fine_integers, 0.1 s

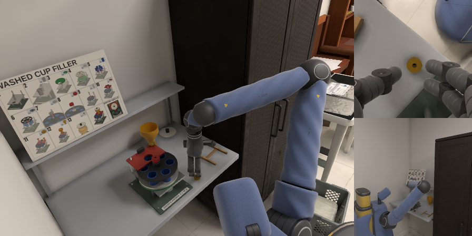R 478 -175 65, 0 0 -100, -67 74 0, 33, tips 0 -28 177, 15 27 178, -15 27 178. Base. Camera -143 290 838, 71 -45 -54, -58 -81 -10
47814,-17468,6550,-11300,29300,11,3258,0,-2810,17693,1517,2687,17768,-1517,2711,17779,0,0,0

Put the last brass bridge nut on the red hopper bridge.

47846,-17612,5231,-12074,29012,-23,3238,0,-2805,17699,1517,2699,17762,-1517,2722,17774,3,2,1
